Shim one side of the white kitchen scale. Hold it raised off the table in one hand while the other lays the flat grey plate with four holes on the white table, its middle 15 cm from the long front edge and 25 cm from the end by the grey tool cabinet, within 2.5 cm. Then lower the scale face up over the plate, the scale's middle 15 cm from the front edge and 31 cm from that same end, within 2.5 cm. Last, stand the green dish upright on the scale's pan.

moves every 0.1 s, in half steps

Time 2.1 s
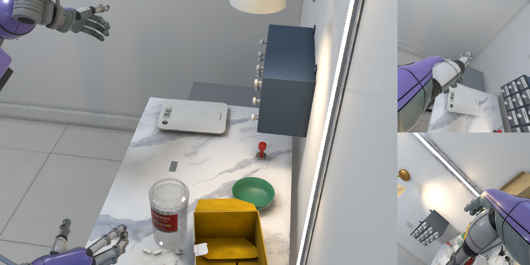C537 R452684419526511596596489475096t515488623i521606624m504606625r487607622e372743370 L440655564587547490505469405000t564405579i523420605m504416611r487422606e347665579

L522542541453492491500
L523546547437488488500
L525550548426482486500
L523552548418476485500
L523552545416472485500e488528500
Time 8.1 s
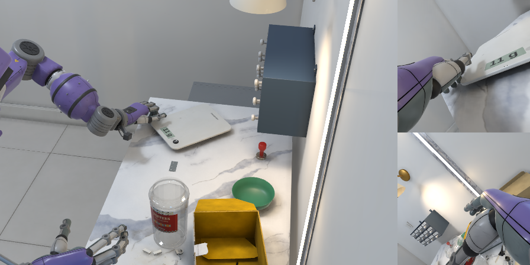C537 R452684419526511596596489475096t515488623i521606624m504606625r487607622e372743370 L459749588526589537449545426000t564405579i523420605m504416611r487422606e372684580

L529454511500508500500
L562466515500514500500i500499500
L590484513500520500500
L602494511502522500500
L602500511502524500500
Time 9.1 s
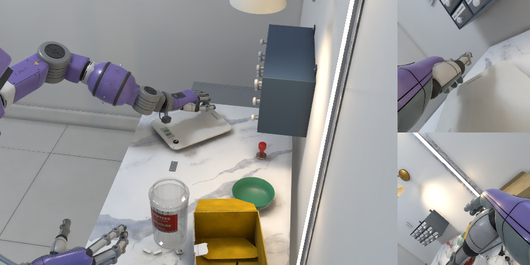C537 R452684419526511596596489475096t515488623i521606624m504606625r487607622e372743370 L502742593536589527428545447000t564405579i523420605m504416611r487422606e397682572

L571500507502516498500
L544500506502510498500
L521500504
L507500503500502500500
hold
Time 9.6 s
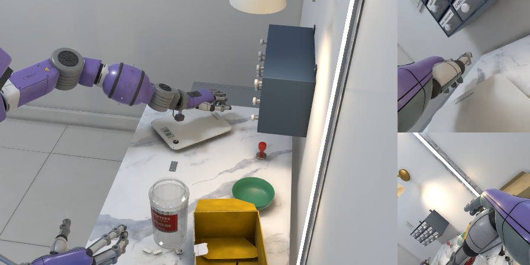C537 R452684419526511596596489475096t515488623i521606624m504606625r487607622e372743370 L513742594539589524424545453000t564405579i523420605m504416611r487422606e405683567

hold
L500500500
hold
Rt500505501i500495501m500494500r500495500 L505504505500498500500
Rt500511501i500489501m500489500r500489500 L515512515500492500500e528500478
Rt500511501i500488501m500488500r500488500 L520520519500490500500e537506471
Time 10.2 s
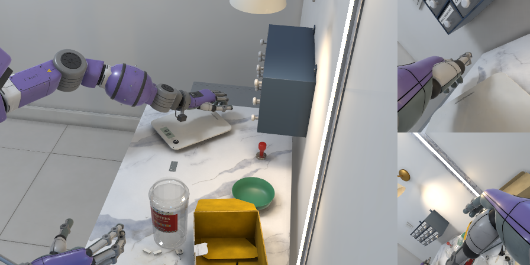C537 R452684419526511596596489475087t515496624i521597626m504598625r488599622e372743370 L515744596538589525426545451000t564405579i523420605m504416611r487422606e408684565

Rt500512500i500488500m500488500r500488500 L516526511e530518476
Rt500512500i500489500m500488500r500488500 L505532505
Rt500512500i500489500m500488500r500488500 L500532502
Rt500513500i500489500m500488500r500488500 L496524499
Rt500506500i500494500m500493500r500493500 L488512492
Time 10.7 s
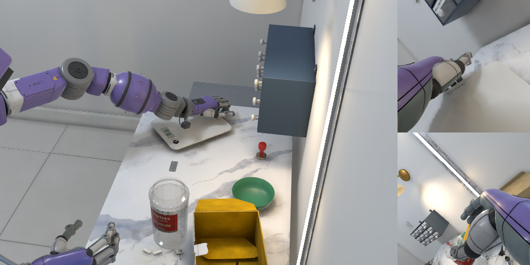C537 R452684419526511596596489475051t515514624i521580626m504580625r488580622e372743370 L515751597538589526426545450000t564405579i523420605m504416611r487422606e412688561

Rt500507500i500496500m500498500r500495500 L479502488500498500500
Rt500499500i500498500m500498500r500498500 L472498483
Rt500503500i500496500m500496500r500497500 L463500478500496500500
Rt500505499i500496499m500497499 L454500472500494500500r500503499
Rt501518497i500490498m500495499r500498500e492492481 L461500475
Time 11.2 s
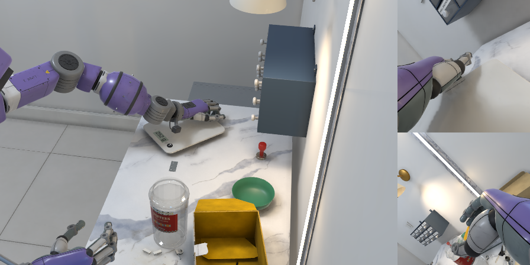C537 R452684419526511596596489475040t515519624i521574625m504575625r488576622e372743370 L507751592537589527428545447000t564405579i523419605m504416611r486420606e404686567

Rt500501500i500499500m500499500e480472447 L479500486r501504499
Rt500506499i500496500m500497500e471454420
Rt499492502i500504501m500501501e468444417 L500500498
Rt500495501e471436420 Lr500503499
Re474432428
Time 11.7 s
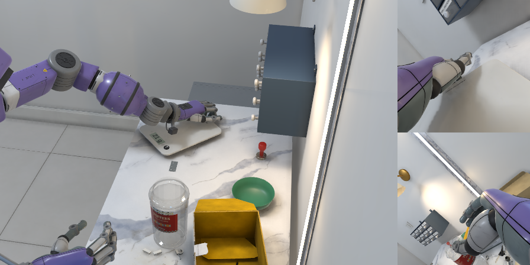C537 R452684419526511596596489475038t515520625i521573625m504574626r488575622e366732353 L505751591537589527428545447000t564405579i523420605m504416611r487421606e402686569

Re476428435
Re479426443
Re484426450 Lr500503499
Re488430458
Re489434465
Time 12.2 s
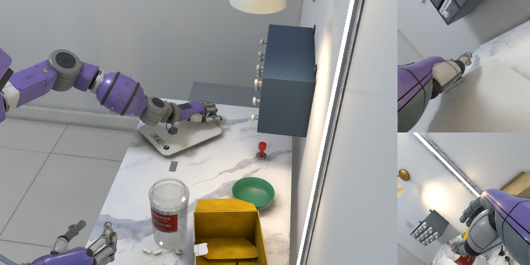C537 R452684419526511596596489475040t515519625i521574625m504574626r488575622e361714339 L505751591537589527428545447000t564405579i523420605m504416611r487422606e402686569

Re493440475
Re494444479
Re495454483
Re497456486
Re498460488
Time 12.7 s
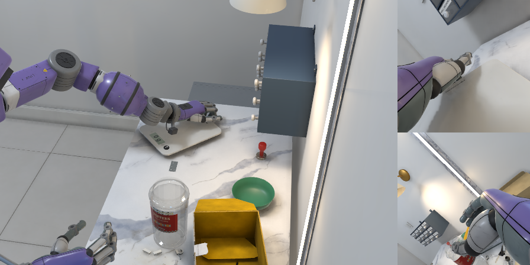C537 R452684419526511596596489475040t515519625i521574625m504574626r488575622e360700333 L505751591537589527428545447000t564405579i523420605m504416611r487422606e402686569

Re498464490
Re499468492
R498502502 L493498495
R493510518495500495500e507508503 L474498482500496500500
R485520537492502489500e514538512 L453500468500494500500
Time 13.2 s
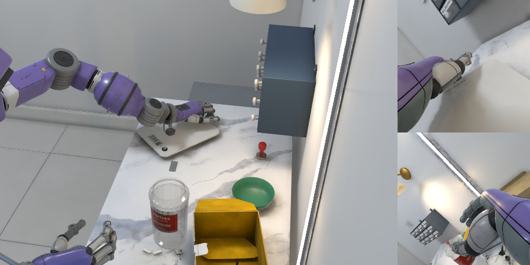C537 R451685421527513596596486475040t515519625i521574625m504574626r488575622e360696332 L502751589536589527429545446000t564405579i523420605m504416611r487422606e400685570

R477532561486504482500 L441500458500492500500
R469542581481504477500 L437500455500492500500
R465548592480504471500 L434500451500492500500
R465546594480506469500 L436500453500492500500
R463548597478506470500 L440500452500492500500
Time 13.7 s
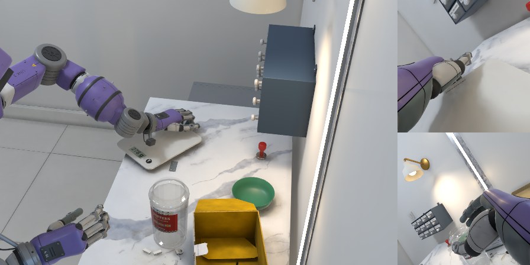C537 R443697443535521591589461475040t515519625i521574625m504574626r488575622e367719343 L486750577535589529433545441000t564405579i523419605m504416611r487422606e391685575

R462550599478504472500e521594579 L445502456500494500500r501502499
R463550597478504472500e510584584 L449500459500494500500i499501500
R461550597478504472500e501582589 L452500462500494502500
R461550597478506472500e491578593 L459502467500496502500
R463550595478504472500e483566591 L470502473500496502500r500501500
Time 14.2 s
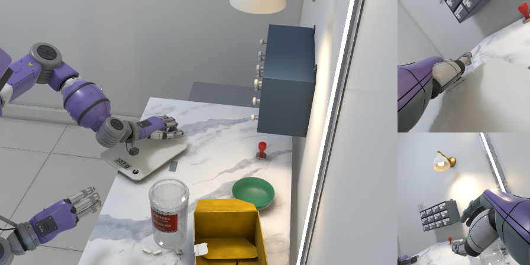C537 R434710468545528585574436481040t515519625i521574625m504574626r488575622e369742366 L474750568533589531435545438000t564405579i522418605m504416611r487423605e387685577

R462550599478504470500e475558592 L483500483
R463550597478504472500e470550589 L495496495i500502499
R463552597478504472500e468542588 L505474505r499500500
R461552597478504472500e463536586 L510450510i501502499
R461552597478504472500e471526581 L511430516500506500500i501501500r499499500
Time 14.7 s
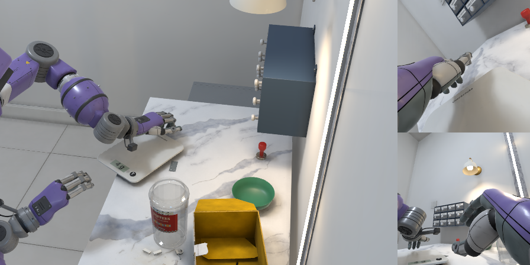C537 R425723493557530577554416493040t515519625i521574625m504574626r488575622e361755389 L473744568533589531436545438000t564405579i523420604m504416611r487423605e385684577

R465552596478504472500e486516574 L513422524500514502500i501500500r500499500
R474552597478504470500e501508571 L518422539498524502500
R484554597478506470500e513502571 L524422550497532505500i500499500
R498550586479504474500 L525424556497536505500
R512546573481504477500 L525422556497536505500
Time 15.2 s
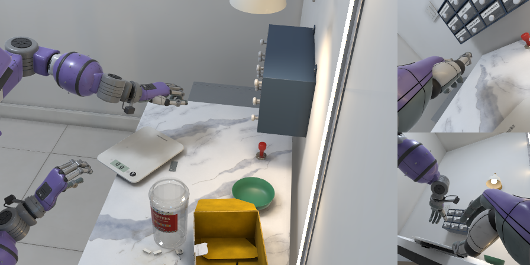C537 R421736516567529568532406508040t515519625i521574625m504574626r488575622e361757408 L479724578535591521421541455000t564405579i523420604m504416611r487422605e371682581

R526542560486502480500e551486545 L522426553497536505500
R532538553487502484500e567480540 L521430549497532505500
R536530542490502488500 L517446537498524502500
R533524532492502489500 L510464522498518500500
R520512519 L504482511
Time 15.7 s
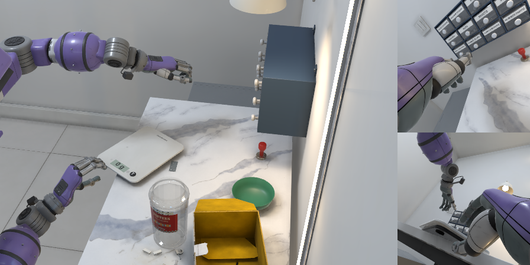C537 R429744527572525564519403516040t515519625i521574625m504574626r488575622e374752418 L483710587536593510411538474000t564405579i523420604m504416611r487422605e369681581

hold
R500500498498500500500
R500502498
hold
hold
hold
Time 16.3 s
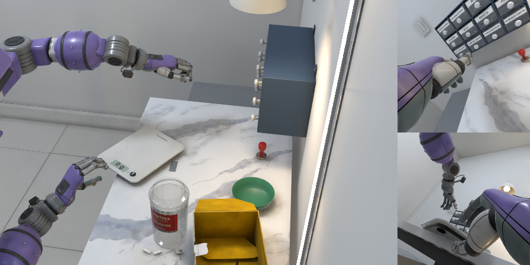C537 R430744528572526564519403517040t515519625i521574625m504574626r488575622e375752419 L483710588536593510411538474000t564405579i523420604m504416611r487422605e369681581

Lt503503503i499499504m500501500
Lt512524517i497493513m500512497r500505499
Lt505556535i495484519m500527487r501520492
Lt475582541i494480514m501533475r502533477
Lt447582528i495485505m502527471r503531466
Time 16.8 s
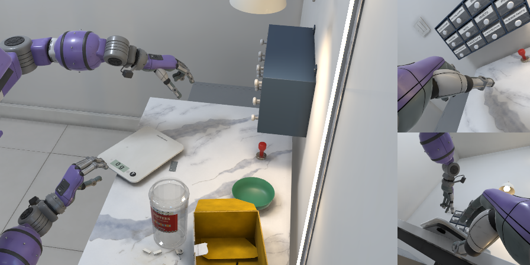C537 R430744528572526564519403517040t515519625i521574625m504574626r488575622e375752419 L483710588536593511411538474033t561470620i518399624m505447592r488449590e369681581

Lt452555511r502517471
Lt471526500i498497500m501505490
Lt489512497m500502494r501501494
Lt492505498
Lt494503499
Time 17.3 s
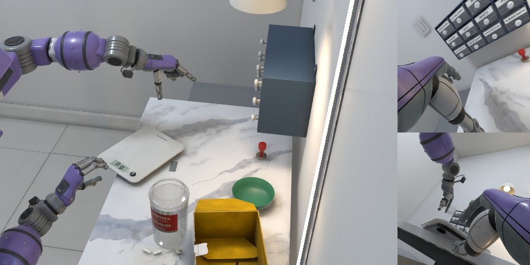C537 R430744528572526564519403517040t515519625i521574625m504574626r488575622e375752419 L483710588536593511411538474071t519511623i515394624m506456575r490460567e369681581

Lr500500499
hold
R505500505500504500500t500501500i500499500m500499500r500496500 Lt500490501i500504501
R517498515500512500500t500506499i500497499m500498499 Lt500488502i500510502
R529498523500516500500t500503500i500498500m500498500r500498500 Lt500488501i500514502
R533498526500514500500m500499500r500499500 Lt500491498i500514495
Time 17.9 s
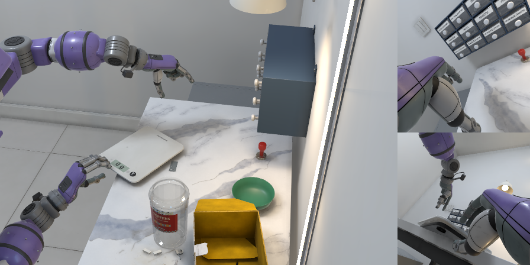C537 R433744530576526559520403516034t515523624i521572625m504573625r488572622e375751424 L483710588536593511411538474056t515501625i515404626m506456575r490460566e369681581

R535500524t500505499i500498500m500498500e524478538 Lt500490492i500511492
R533498524500504500500t499500500i500501500m500499500e534474530 Lt500488485i500510485
R528498519t500504500i500498500m500498500e529478523 Lt500490485i501510487
R514500512t500498500i500499500 Lt501490489i502510491
Rt500499500i500499500 Lt501494496i500499500
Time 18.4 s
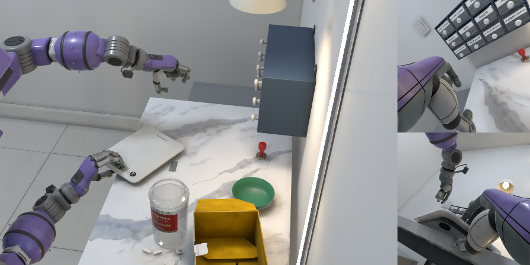C537 R440744535579525556521403515030t515525624i521570625m504571625r488571622e380746432 L483710588536593511411538474029t516484608i516424609m506456575r490460566e369681581

Lt500496498i500500499m500500499r500500499
Lt500496499i500505499m500501500r500501500
Li500502497m500501500r500500501
Lt501497500i501503499r500500501
Lt500502500i500502499
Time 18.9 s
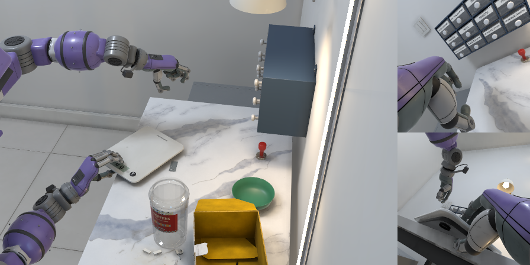C537 R440744535579526556521403515032t515524624i521570625m504570625r488571622e380746432 L483710588536593511411538474022t516478606i516426607m506457574r490460566e369681581

Lt500500499i501505499m500499498r500500498
Rm500499500r500499500 Lt500502500i500501500m500499500r500500499
Rt500504500i500496500m500495500r500495500
Rr500495500 Lt500498500i500502500m501500500
Ri500496500m500495500r500495500 Li500501500m500500501r500500501
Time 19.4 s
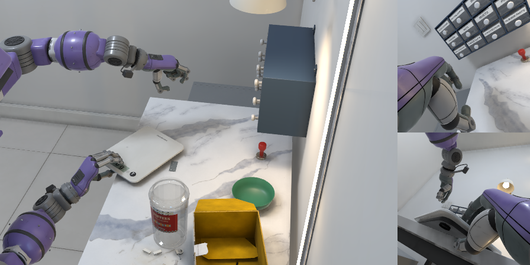C537 R440744535579526556521403515026t515527624i521568625m504567625r488567622e380746432 L483710588536593511411538474022t516479606i517429607m506456574r490460565e369681581

Rt500503500i500496500m500495500r500495500 Li500502500m500501500
Rt500503500i500496500m500495500r500495500 Li500499500
Rt500503500i500496500m500495500r500495500
Rt500504500i500496500m500495500r500495500
Ri500496500m500500499r500495500 Lm500499500
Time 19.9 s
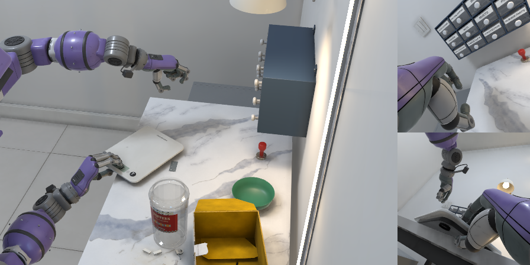C537 R440744535579526556521403515017t515530624i521562625m504561626r488561622e380746432 L483710588536593511411538474019t516477606i517430607m506457574r490460566e369681581

Rt500504500i500495500m500501499r500494500
Rt500499500i500495500r500499500
Rt500507498i500497499m500497500r500497499
Rt502519493i500491496m500494498r500495498
Rt503530488i499486494m500491497
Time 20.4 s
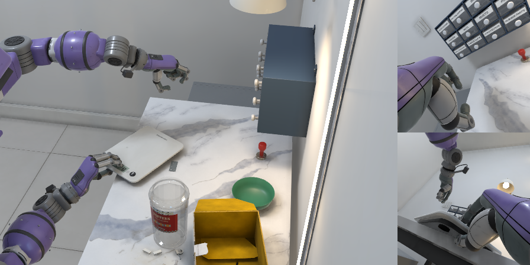C537 R440744535579526556521403515012t515533624i521559625m504560625r487558622e380746432 L483710588536593511411538474019t516477606i517430607m506456574r490460566e369681581

Rt503529487i499484493m500492496r501494497
Rm501491496r501493497
Rt503528488i499483493
Rr501494498
hold
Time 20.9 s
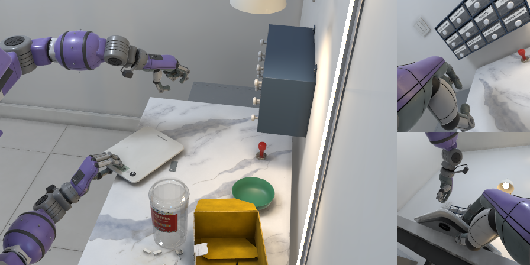C537 R440744535579525556520403515010t515534624i521558625m505559625r487558622e380746432 L483710588536593511411538474019t516477606i517430607m506456574r490460566e369681581

hold
R500488500
R502470502
R505452503e508496499
R507446505e518490499
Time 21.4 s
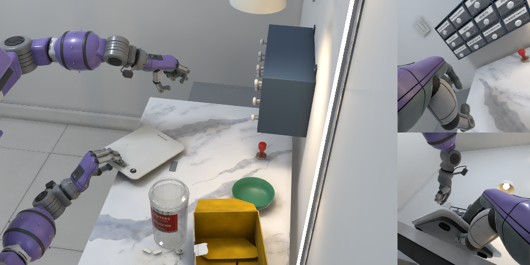C537 R441739535579526556521403515009t515534624i521558625m505558624r487558622e381746431 L483710588536593510411538474019t516477606i517430607m506456574r490460566e369681581

R509440506e528484499
R509442506e533480502
R510442508e535476503
R512444510e536474507
R514446512e530474511
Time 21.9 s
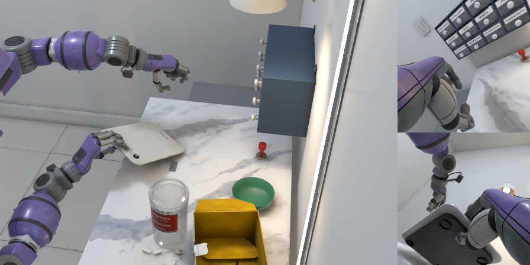C537 R444725537579526556521403515008t516536623i521559625m505558625r488557622e389741432 L483710588536593511411538474019t516477606i517430607m506456574r490460566e369681581

R514446510e529474511
R507438505502498500500t502525489i499481492r501494497e535470502
R497432494502494498500e542470488
R489432474502490498500e549470460 L501506482501504504500
R486444448502486498500t500524490i500479491r500496499e545482435 L502514459500508508500
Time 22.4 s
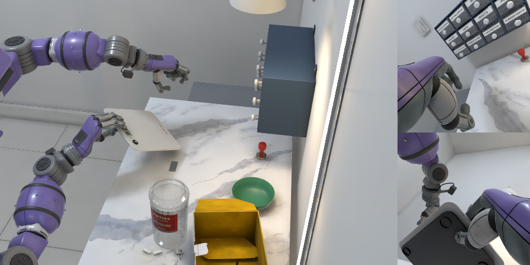C537 R444710537576526559521404516008t518536623i519560626m505558625r488555621e399734430 L483711587536593510411537474019t516477606i517429607m506456574r490460566e369681581

R485462421502486498500e532496409 L503524428499514514500
R488480405502484498500e510512394 L505530407497520519500
R489492396502484498500e500512382 L504534393498522521500
R490494394502484498500e495504379 L506536391498522523500
R489494396502484498500t498524490r501496498e491494379 L504536393498522523500
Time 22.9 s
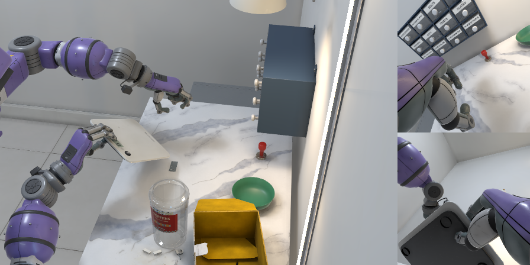C537 R440704514567527569518404519008t517536623i519560626m505558625r487555621e403734403 L484719563522598504403522489019t516477606i517429607m506456574r490460566e377680579

R491494398502486498500e484490381 L505538397498522523500
R490496396502486498500e474488383 L504550402498524521500
R490496396504484497500e462486385 L502566412498524521500
R492496416504486499500e461488410 L499568439497518519500e542498484
R493496442502490500500e466494441 L499560464498512513500
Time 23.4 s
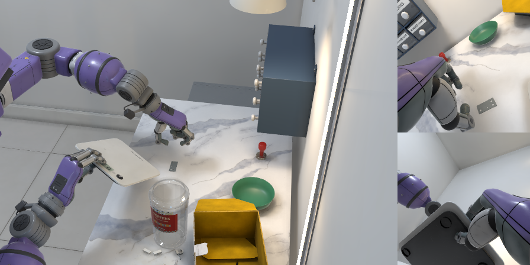C537 R437703489558526578515403521008t517536623i519560626m505558625r488555621e396730374 L484733540503600501400503508019t516477606i517429607m506456574r490460566e390680575

R496498470e478500470 L501538484499508506500
Rt497524490i501479490r500497499e488504488 L499520494
R500498498 L500502498
hold
hold
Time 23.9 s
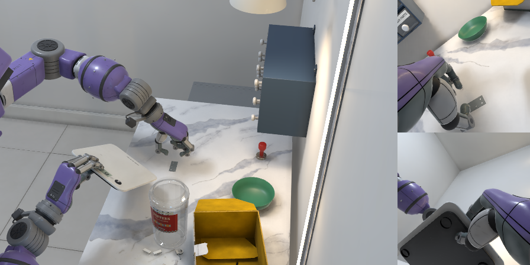C537 R437703485556526579515403521008t516536623i518560625m505558625r487555622e394729370 L484738538500600500401500512019t516477606i517429607m506456574r490460566e393680574

L500512500
L498530498500502500500
R500498500 L498538498
L500534498
Rt496524490i501478490m500492496r501496498 L500528500
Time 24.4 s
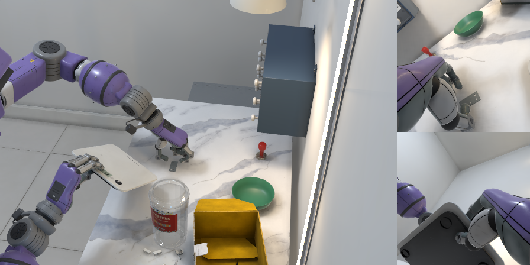C537 R437703485556526579515403521008t516536623i518560625m505558625r487555622e394729370 L483744538500600500401500513019t516477606i517429607m506456574r490460566e393681574

L500522500
L500516500
L500514500
Ri504477490r500497499 L498510500
hold
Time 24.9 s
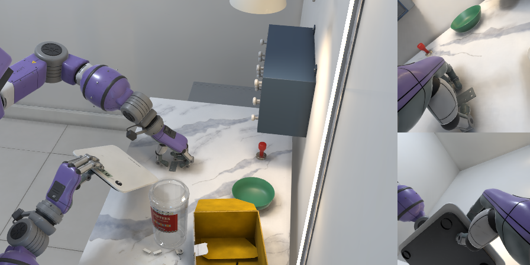C537 R437703485556526579515403521009t515535623i517560625m504558625r488555622e394729370 L483749538500600500401500513019t516477606i517430607m506456574r490460566e394682574

Li500500501
Ri499482492r501494497 Lt501500501
Rt500527489i498485493r501492497
Lt501496501i500504501
Lt501495500
